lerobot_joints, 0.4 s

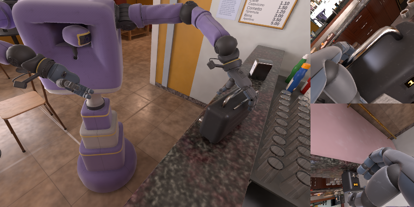R joints 91 18 -99 95 -86 18 40, 496 117 187, 60 80 1, -50 39 -77, 40, tips 17 13 106, 26 68 107, 7 68 107. L joints -52 107 37 73 81 -40 38, 511 651 138, 6 3 -100, -85 -51 -7, 83, tips 16 23 97, 26 -106 98, 7 -106 98. Torso joints 540. Camera 935 276 472, -78 14 -61, 13 99 6
{"right_j1.pos": 90.5, "right_j2.pos": 18.5, "right_j3.pos": -98.6, "right_j4.pos": 95.0, "right_j5.pos": -86.4, "right_j6.pos": 18.2, "right_j7.pos": 40.4, "right_grip.pos": 48, "right_thumb_x.pos": 17.2, "right_thumb_y.pos": 12.8, "right_thumb_z.pos": 105.6, "right_index_x.pos": 26.3, "right_index_y.pos": 68.0, "right_index_z.pos": 106.7, "right_middle_x.pos": 7.2, "right_middle_y.pos": 68.0, "right_middle_z.pos": 106.7, "left_j1.pos": -52.4, "left_j2.pos": 107.4, "left_j3.pos": 36.7, "left_j4.pos": 72.8, "left_j5.pos": 81.3, "left_j6.pos": -40.4, "left_j7.pos": 38.0, "left_grip.pos": 100, "left_thumb_x.pos": 16.1, "left_thumb_y.pos": 23.1, "left_thumb_z.pos": 97.3, "left_index_x.pos": 26.3, "left_index_y.pos": -106.0, "left_index_z.pos": 98.1, "left_middle_x.pos": 7.2, "left_middle_y.pos": -106.0, "left_middle_z.pos": 98.1, "t1.pos": 539.6}

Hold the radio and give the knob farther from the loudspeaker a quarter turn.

{"right_j1.pos": 90.5, "right_j2.pos": 18.5, "right_j3.pos": -98.6, "right_j4.pos": 95.0, "right_j5.pos": -86.4, "right_j6.pos": 18.2, "right_j7.pos": 40.4, "right_grip.pos": 48, "right_thumb_x.pos": 17.1, "right_thumb_y.pos": 12.9, "right_thumb_z.pos": 105.6, "right_index_x.pos": 26.3, "right_index_y.pos": 68.6, "right_index_z.pos": 106.6, "right_middle_x.pos": 7.2, "right_middle_y.pos": 67.6, "right_middle_z.pos": 106.7, "left_j1.pos": -49.2, "left_j2.pos": 106.9, "left_j3.pos": 37.0, "left_j4.pos": 73.3, "left_j5.pos": 81.6, "left_j6.pos": -43.6, "left_j7.pos": 36.5, "left_grip.pos": 100, "left_thumb_x.pos": 16.3, "left_thumb_y.pos": 22.8, "left_thumb_z.pos": 97.2, "left_index_x.pos": 26.3, "left_index_y.pos": -104.1, "left_index_z.pos": 99.1, "left_middle_x.pos": 7.2, "left_middle_y.pos": -104.1, "left_middle_z.pos": 99.1, "t1.pos": 539.6}
